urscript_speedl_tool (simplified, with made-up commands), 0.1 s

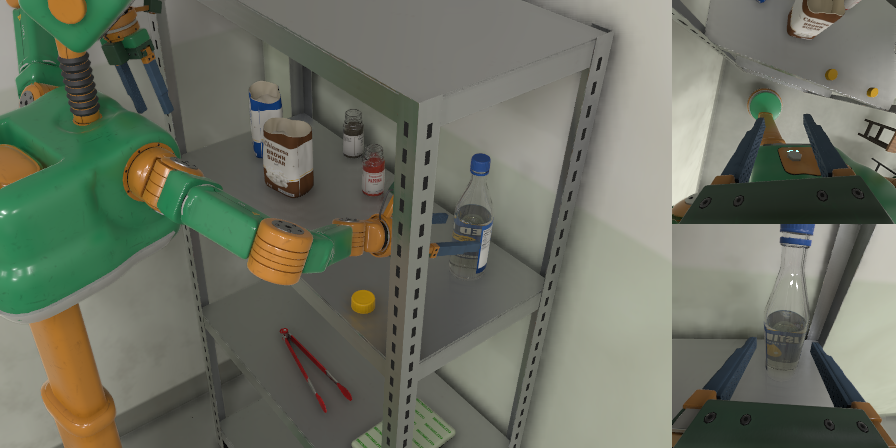R 202 777 1015, 82 32 47, 49 0 -87, 80. L -329 625 1190, 24 97 -5, 84 -24 -49, 56. Camera 1908, 0 60 80, 100 1 0

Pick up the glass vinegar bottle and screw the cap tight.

right: speedl(in_tool([0.028, -0.005, 0.119, 0.00, 0.00, 0.00]), a=5)
right: rq_move(0)
left: speedl(in_tool([0.000, 0.000, 0.000, 0.00, 0.00, 0.00]), a=5)
left: rq_move(76)
